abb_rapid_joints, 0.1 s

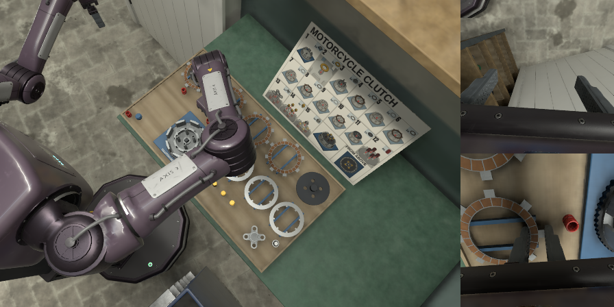R joints 87 20 -119 73 -60 6 66, 537 -127 26, 0 0 -100, -98 18 0, 20. L joints 25 12 8 86 18 -113 -59, 545 371 127, 0 1 -100, 50 87 0, 110. Torso joints 834. Base. Camera 221 -412 1056, 21 15 -97, 60 -80 1
T_ROB_R: MoveAbsJ [87.3,19.7,-119.3,73.3,-59.9,5.5,66.2], vmax, fine, tool0;
T_ROB_R: g_MoveTo 19.5;
T_ROB_L: MoveAbsJ [25.1,11.9,7.9,85.8,17.9,-113.3,-58.8], vmax, fine, tool0;
T_ROB_L: g_MoveTo 110.0;
Set_torso [834.0];
Set_base [0.0,0.0,0.0];

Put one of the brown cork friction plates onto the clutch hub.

T_ROB_R: MoveAbsJ [88.1,20.1,-118.8,74.4,-60.8,5.6,66.5], vmax, fine, tool0;
T_ROB_R: g_MoveTo 0.5;
T_ROB_L: MoveAbsJ [25.1,11.9,7.9,85.9,17.9,-113.3,-58.8], vmax, fine, tool0;
Set_base [0.2,-0.1,0.0];
